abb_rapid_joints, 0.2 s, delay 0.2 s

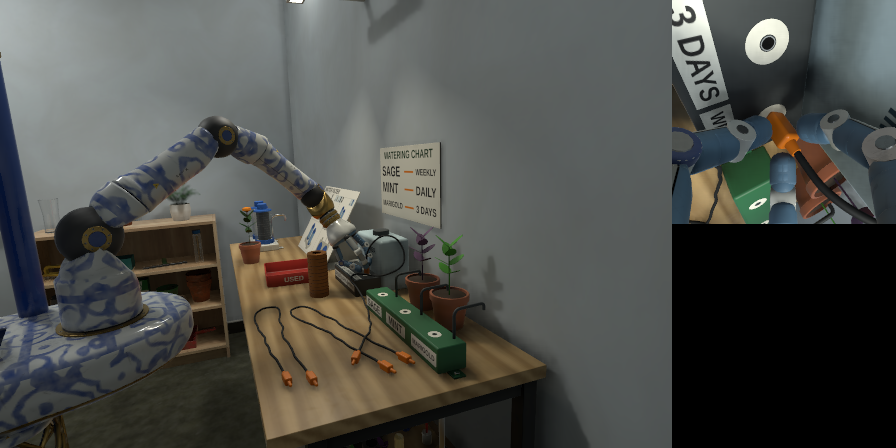R joints -8 50 0 77 -48 47 93, 698 -40 80, 32 -49 -81, 50 -63 59, 20, tips 0 -17 145, 16 8 146, -16 8 146. Torso joints 523. Base. Camera 37 -853 384, 57 81 -17, 81 -58 -5
MoveAbsJ [-8.3,50.5,0.4,76.6,-47.5,47.0,92.8], vmax, fine, tool0;
g_MoveTo 20.2;
Set_thumb [0.0,-17.4,145.4];
Set_index [16.5,8.4,145.9];
Set_middle [-16.3,8.5,146.1];
Set_torso [523.1];
Set_base [0.0,0.0,0.0];

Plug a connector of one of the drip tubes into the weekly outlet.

MoveAbsJ [4.4,48.2,13.2,74.6,-39.8,47.9,61.6], vmax, fine, tool0;
g_MoveTo 22.7;
Set_thumb [0.0,-19.1,146.4];
Set_index [16.6,9.9,146.3];
Set_middle [-16.9,9.9,146.4];
Set_base [-0.1,0.0,0.0];
